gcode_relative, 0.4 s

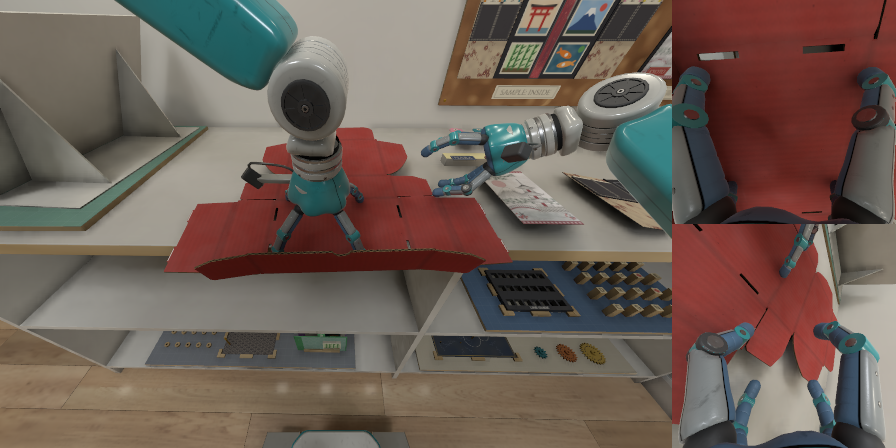R 535 -186 864, 31 79 -52, 91 -10 39, 86, tips 0 -50 124, 49 0 123, 0 50 123, -50 0 123. L 434 23 808, 17 0 -99, 72 68 13, 126, tips 0 90 112, 90 0 112, 0 -91 111, -90 0 112. Base. Head 0 42. Camera 160 0 1064, 74 0 -67, 0 -100 0

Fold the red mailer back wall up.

T1 G91 G1 X0.0 Y0.0 Z0.0 A0.0 B0.0 C0.0 S86.9
T2 G91 G1 X0.0 Y-0.1 Z1.5 A-0.2 B-2.3 C0.0 S126.1
T2 M100 (index) -1.2 0.0 0.8
